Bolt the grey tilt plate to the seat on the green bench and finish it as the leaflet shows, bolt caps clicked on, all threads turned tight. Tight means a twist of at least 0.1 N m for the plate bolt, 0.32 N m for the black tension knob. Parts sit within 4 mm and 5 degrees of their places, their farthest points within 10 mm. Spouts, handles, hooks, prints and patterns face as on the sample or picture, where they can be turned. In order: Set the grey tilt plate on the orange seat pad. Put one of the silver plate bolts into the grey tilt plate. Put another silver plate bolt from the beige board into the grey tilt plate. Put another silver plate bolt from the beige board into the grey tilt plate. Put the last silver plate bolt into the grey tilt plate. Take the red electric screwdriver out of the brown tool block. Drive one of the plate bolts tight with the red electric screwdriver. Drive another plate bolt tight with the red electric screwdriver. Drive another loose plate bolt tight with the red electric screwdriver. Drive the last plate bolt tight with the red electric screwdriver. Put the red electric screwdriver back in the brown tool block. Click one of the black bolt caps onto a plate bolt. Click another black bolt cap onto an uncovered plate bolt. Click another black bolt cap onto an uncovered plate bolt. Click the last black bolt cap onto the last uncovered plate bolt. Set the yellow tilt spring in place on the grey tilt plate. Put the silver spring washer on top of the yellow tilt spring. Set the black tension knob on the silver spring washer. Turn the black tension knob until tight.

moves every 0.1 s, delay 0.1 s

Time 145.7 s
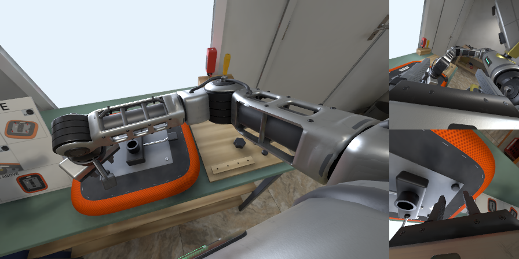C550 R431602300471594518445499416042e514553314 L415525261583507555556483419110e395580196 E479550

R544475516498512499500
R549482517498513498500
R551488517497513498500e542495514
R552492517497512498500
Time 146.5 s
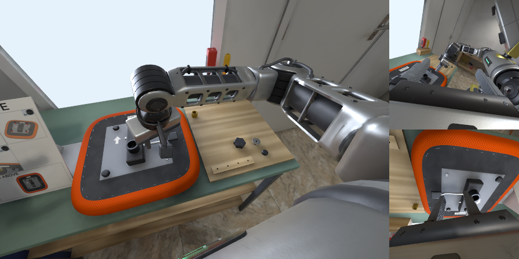C550 R473590314482596520419497442042e548549325 L415525261583507555556483419110e395580196 E479550

R554503512499512498500e552495493
R555504511499513498500
R555505510499513499500
R554506509499513499500
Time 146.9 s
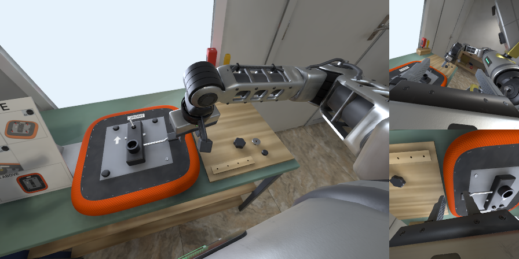C550 R497592319487597522409497459042e572548322 L415526261583507555556483419110e395580196 E479550

R554507508499512499500
R554509508499512499500
R554510507500513499500
R554512506500513498500
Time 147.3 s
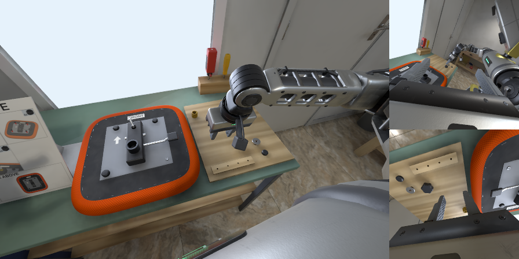C550 R521595323492597522403497477042e595544310 L415526261583507555556483419110e395580196 E479550

R553514505500512498500
R553516504500512499500
R552518504501513499500
R551521503501513499500
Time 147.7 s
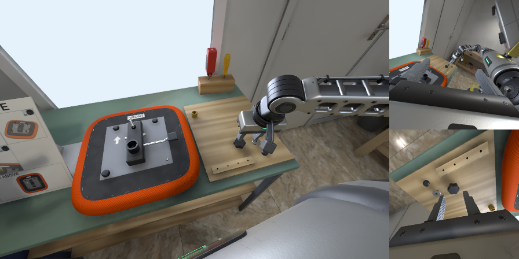C550 R547602325499597524400499498042e615534290 L415526261583507555556483419110e395580196 E479550

R546525503501513500500
R539529503501512500500
R528529502501511499500
R516525501501509499500
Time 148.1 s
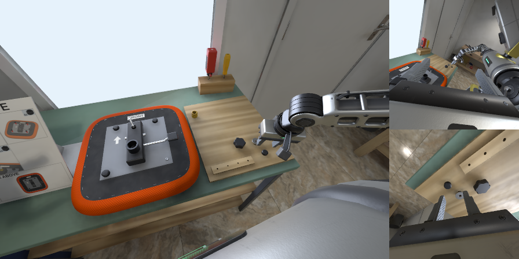C550 R563613327503597525401500514042e618528282 L415526261583507555556483419110e395580196 E479550

R506518500501506500500
R502510500500503500500
R500504501
hold
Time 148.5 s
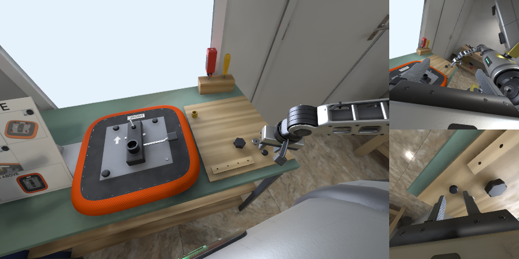C550 R566620327505597525402500522042e618530283 L415526261583507555556483419110e395580196 E479550

hold
hold
R500509499
R500518499
R500515500
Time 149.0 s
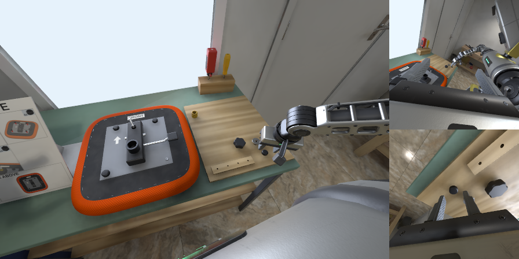C550 R566621327505597525402500522042e618531284 L415526261583507555556483419110e395580196 E479550

R499507501
hold
hold
hold
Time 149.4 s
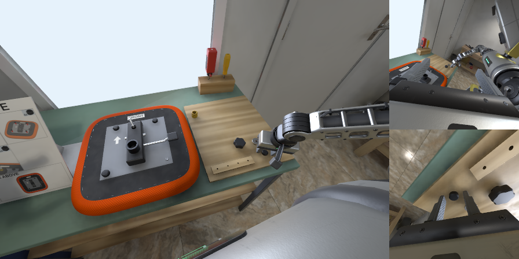C550 R566626327505597525402500522042e617533285 L415526261583507555556483419110e395580196 E479550

R500500500500500500460
R500500500500500500460
R500500500500500500460
hold
R500497500
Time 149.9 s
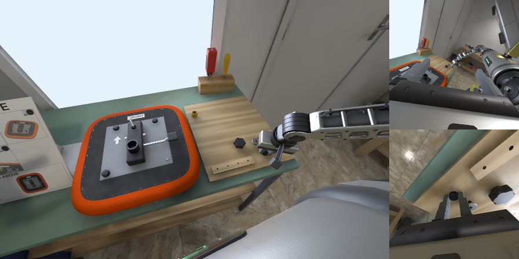C550 R566626327505597525402500522021e617533285 L415526261583507555556483419110e395580196 E479550

R500492500
R498483499500498500500
R493474499499494500500
R483469497499490500500
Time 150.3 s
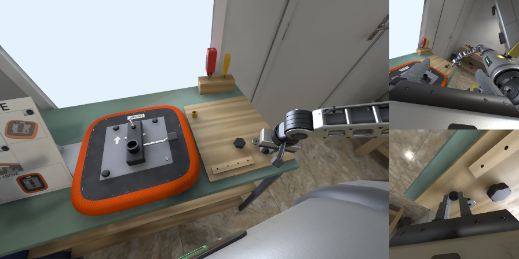C550 R565620326505597525402500520021e618530283 L415526261583507555556483419110e395580196 E479550

R470467495499486499500
R459469495498485499500
R453475494498484500500
R451480493499484500500e482520531
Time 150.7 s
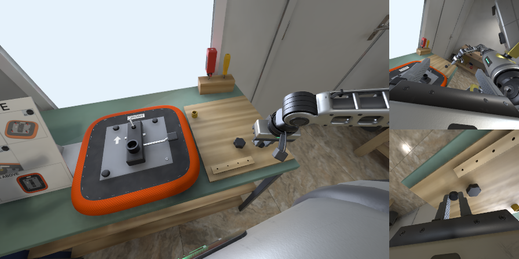C550 R554608325501597524400501502021e616532286 L415526261583507555556483419110e395580196 E479550

R449484492499484500500e474520537
R448487493499484500500e469520539
R447490492499484501500e463520538
R447492493500484501500e458518536
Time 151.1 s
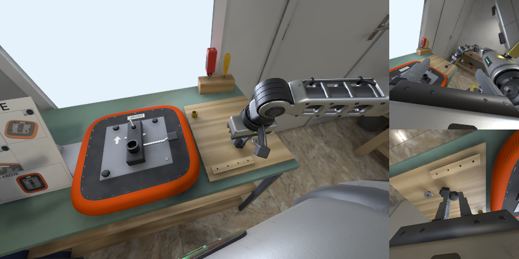C550 R532600321496598522403501477021e605541301 L415525261583507556556483419110e395580196 E479550

R447493493500484501500
R447496492500484501500
R447498492500484501500
R447501492501484501500
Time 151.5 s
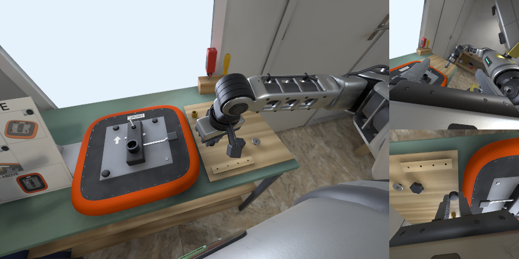C550 R505597317489597519412500452021e580549318 L415525261583507556556483419110e395580196 E479550

R446503492501484501500
R449507493501484501500e452507511
R454512494501484501500e460505507
R464515495502485502500
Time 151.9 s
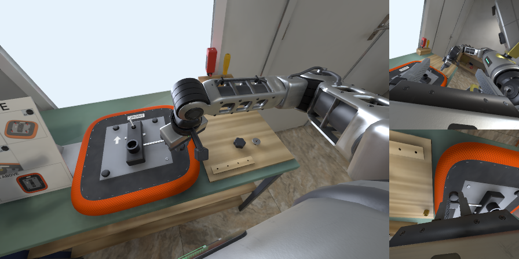C550 R485599314485597517425500434021e563552323 L415525261583507556556482419110e395580196 E479550

R478517496502488502500
R490515498501492501500
R497509500
R500504500
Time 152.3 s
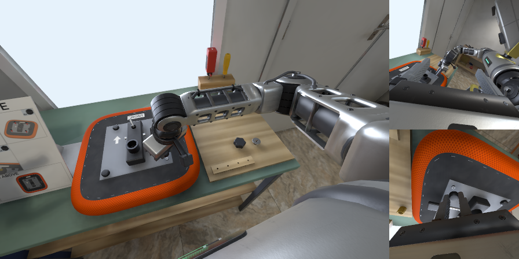C550 R474605312480597516438500422021e555555323 L415525261583507555556483419110e394580196 E479550

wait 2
R500500500
hold
R501504500
R502512499
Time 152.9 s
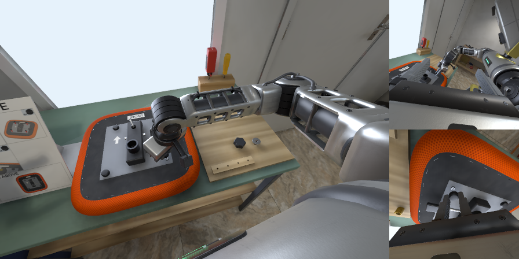C550 R474606312480597516438500421021e555556323 L415525261583507555556483419110e394580196 E479550

R502515499
R501512500
R500508500
R500505500
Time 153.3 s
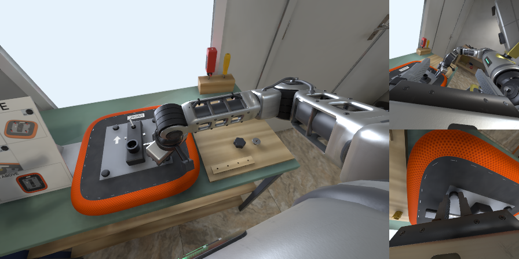C550 R475612312479597516438500421021e556558321 L415525261583507555556483419110e394580196 E479550

R501503500
hold
hold
R501508500
R501513500
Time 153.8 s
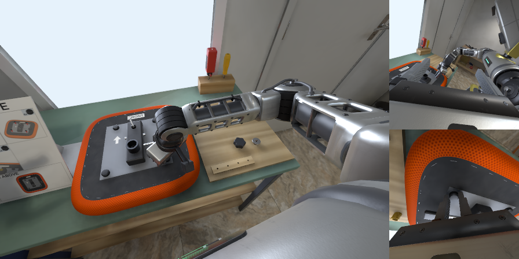C550 R474612312479596516438500421021e556559321 L415525261583507555556483419110e394580196 E479550

R501516500
R501519500
R501519501
R501519501
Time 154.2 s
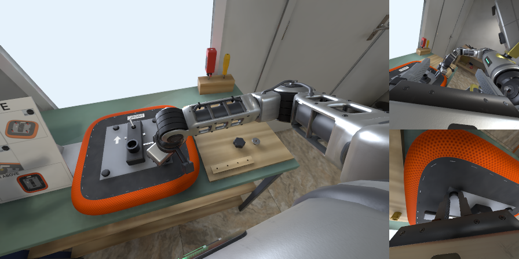C550 R474613313478596518438500421021e556559322 L415525261583507556556483419110e394580197 E479550

hold
hold
R501510500
R501502500
R501499500
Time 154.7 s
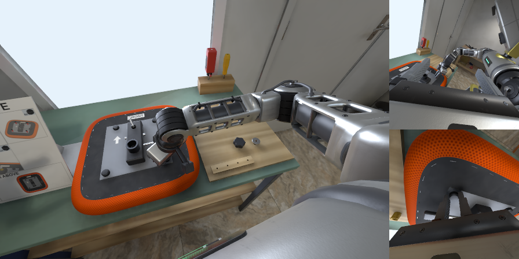C550 R474613312478596517438500421021e556559322 L415525261583507556556483419110e394580197 E479550

hold
R501498500
hold
hold
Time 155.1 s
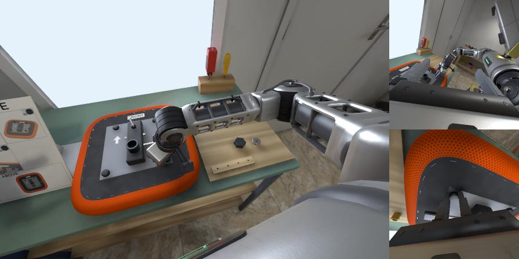C550 R475613312479596516438500421021e556559321 L415525261583507555556482419110e394579196 E479550

R501498500500500500521
hold
hold
R500500500
R500496500
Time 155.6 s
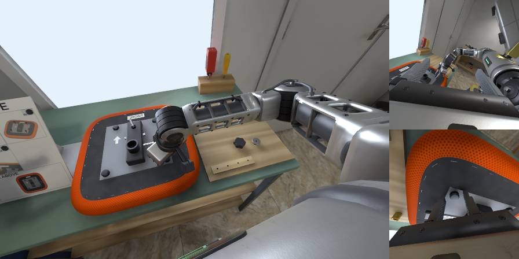C550 R475612312479596517438500421042e556559321 L415525261583507555556483419110e394580196 E479550

R500489500
R502482504500501500506
R505479513500502500500e505485505
R509482525500504500500
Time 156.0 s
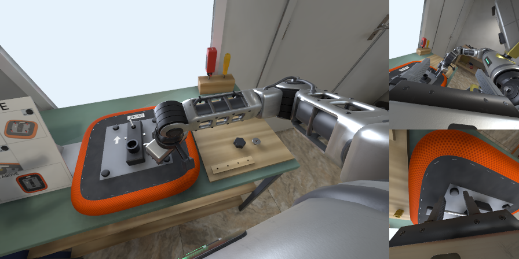C550 R475608313480596517438500422048e556557322 L415525261583507555556483419110e394580196 E479550

R513486537501505501500
R516490544501506501500
R518494546501506501500
R518499546501506501500
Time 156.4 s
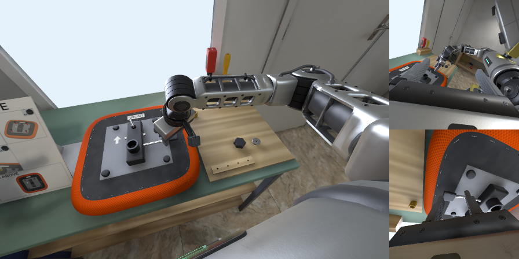C550 R480601327480596519432500426048e563551323 L415525261583507555556483419110e394580196 E479550

R517501547502506501500
R517503547502506501500
R518505546502506501500
R517508545501506501500
